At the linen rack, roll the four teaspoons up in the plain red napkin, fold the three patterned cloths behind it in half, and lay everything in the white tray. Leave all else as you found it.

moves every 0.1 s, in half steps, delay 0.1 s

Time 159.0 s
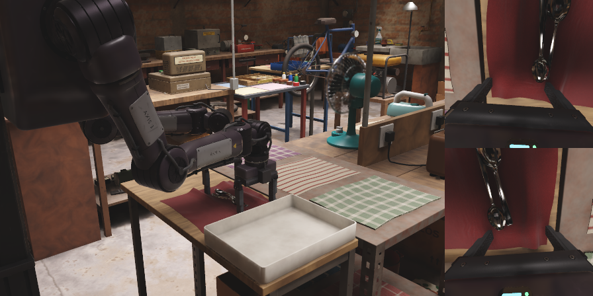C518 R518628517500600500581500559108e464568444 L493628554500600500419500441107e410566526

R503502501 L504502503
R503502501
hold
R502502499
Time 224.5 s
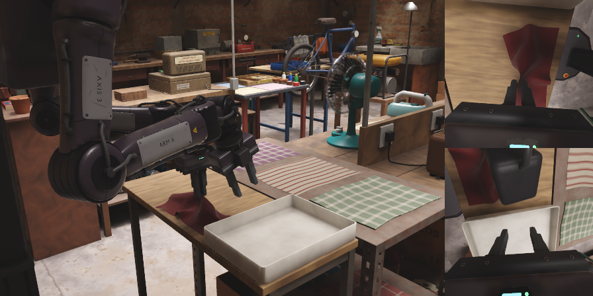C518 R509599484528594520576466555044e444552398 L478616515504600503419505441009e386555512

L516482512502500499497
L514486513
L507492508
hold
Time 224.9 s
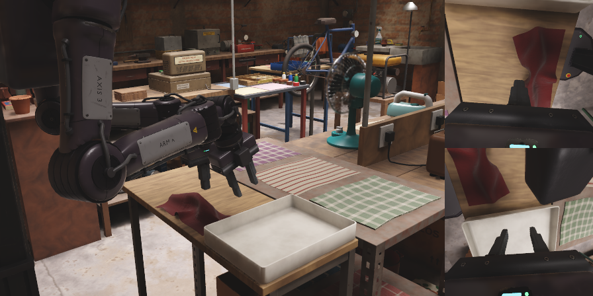C518 R509599484528594520576466555044e444552398 L482612518505600504419506441000e389555513

hold
R493500504498498501505 L485496510501500497510
R488504507495496503510 L475492521503500496520
R483506511493494504500 L471492523503500496500
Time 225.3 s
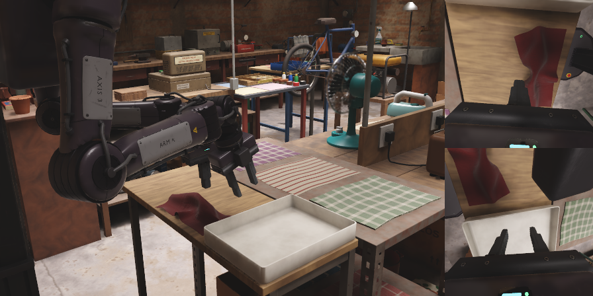C518 R509599484527594520576467556044e444552398 L481612519506600504419507441000e388555513

R483506511494494506515 L471494523503500496528
R482508510496494505500 L473496522
R482508510496494505505 L474496519502500499510
R482508510495492503500 L473498517
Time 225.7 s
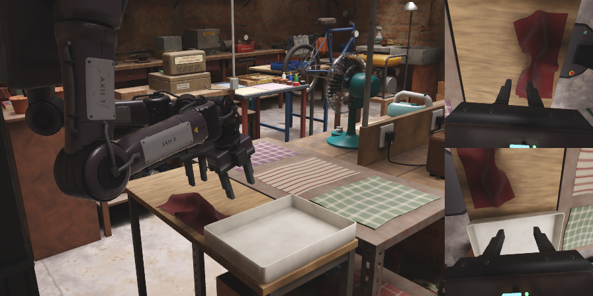C518 R506601487523596516574472561059e445553401 L476611524508600505419510442030e381555514

R482508512495492503505 L473498517502498499511
R482510512493492504500 L475500516
R480510513494492506505 L475502516500500500511
R480510513496492505500 L475502514
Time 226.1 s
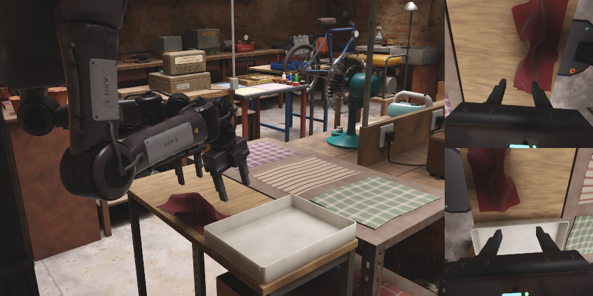C518 R502603489519597513571477567069e446554404 L470610528508599507420511441051e376555514

R475512514496490505505 L475502512500500500511
R475514514494490506500 L474504510
R476512515495490503505 L474506510500500500511
R475514516495490503500 L474508510
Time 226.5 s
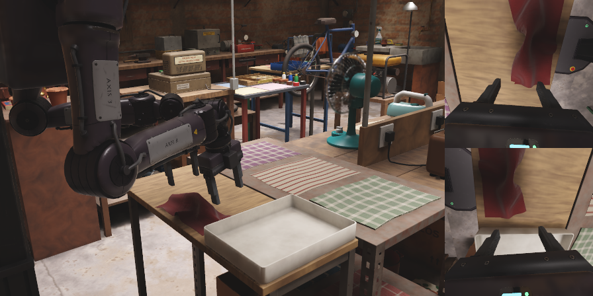C518 R497606492514598510567483572079e447554407 L465611531508599506420511441073e371555513

R476514515496490505500 L477508508
R484508509497494504500 L487504505
hold
hold
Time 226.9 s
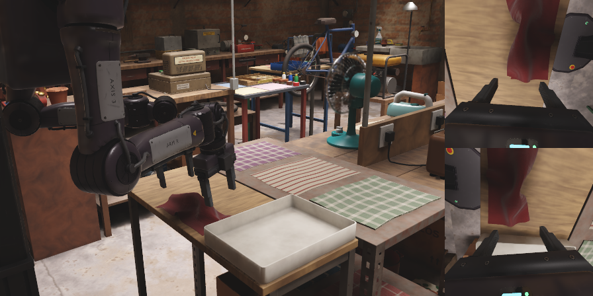C518 R493609496511599508562487577084e448555410 L460613533509599506420511441084e367555512

hold
hold
hold
L498500496
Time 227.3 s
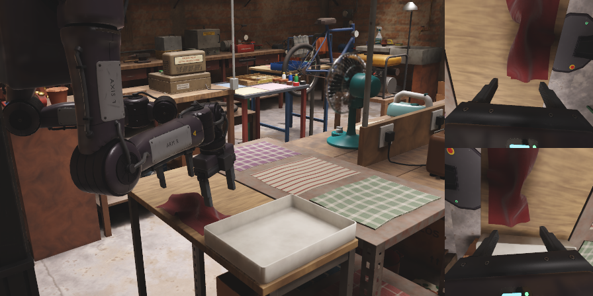C518 R493609496511599508562487577084e447555410 L461613533508599506420510441084e367555512

R499498498
hold
hold
hold
R496516502497498504500 L501512497498500501500
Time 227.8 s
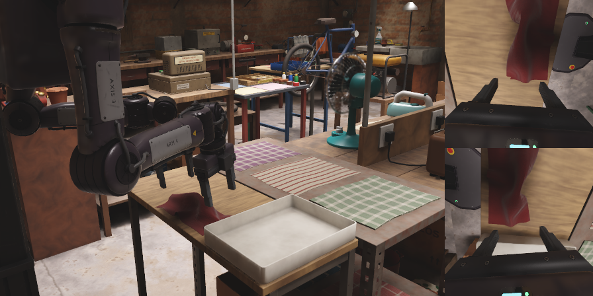C518 R493609495511599508562487577084e447555410 L460613533508599506420510441084e367555512

R496532505495498507503 L503524496496500505500
R497536504493500508500 L504528498496500505500
R497534504495502507505 L504526498496500505500
R497530504496500505500 L504524498496500505500
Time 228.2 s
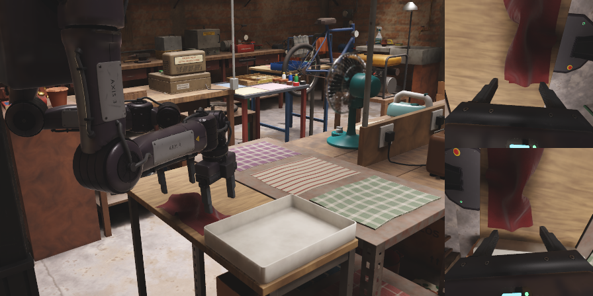C518 R493616496506600504562493578084e447555414 L461618532505600504419506441084e370555511

R496528502496500505505 L503522496497500504500
R497526499496500505500 L499522498499500503500
R497524499497500504500 L499520498499500503500
R498522501499500503500 L500516500497500504500
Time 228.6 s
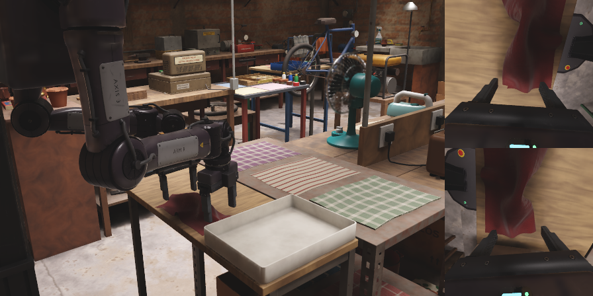C518 R492622497502600501563498578090e448556418 L462623532502600502419503441084e373555511

R500518500499500503500 L499516498
R499516498 L499514498498500501500
R497514499 L499512498
R497508499500500500500 L499506498
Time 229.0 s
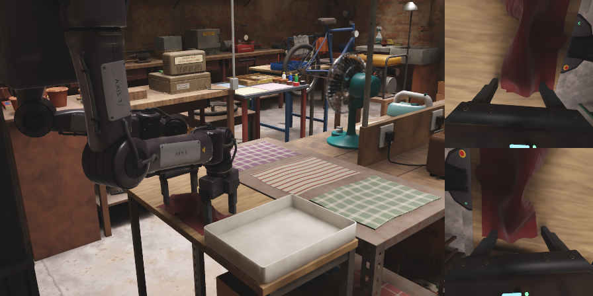C518 R492627497500600500563500578090e449556419 L462627532500600500419500441084e375555510

L497502499
R499498498
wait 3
R497500499500500500493 L497498499500500500493
R496500497500502500485 L497498499500500500486
R498498496
